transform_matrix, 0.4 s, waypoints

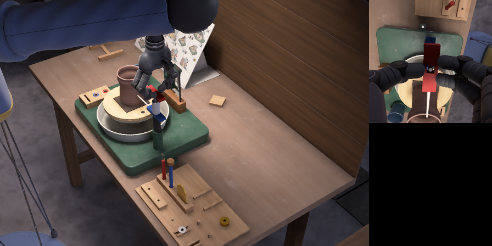R 603 -224 1054, -3 -1 -100, -100 -5 3, 16, tips 0 -20 159, 15 19 160, -15 19 160. Base. Camera -58 -1430 2106, 41 64 -65, 84 -54 0
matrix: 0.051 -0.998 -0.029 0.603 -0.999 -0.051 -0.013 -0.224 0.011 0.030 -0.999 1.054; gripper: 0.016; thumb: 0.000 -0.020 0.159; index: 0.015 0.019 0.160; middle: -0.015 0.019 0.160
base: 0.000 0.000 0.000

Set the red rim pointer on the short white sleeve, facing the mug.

matrix: 0.051 -0.998 -0.028 0.603 -0.999 -0.051 -0.010 -0.224 0.008 0.029 -1.000 1.042; gripper: 0.002; thumb: 0.000 -0.011 0.154; index: 0.015 0.013 0.157; middle: -0.015 0.013 0.157
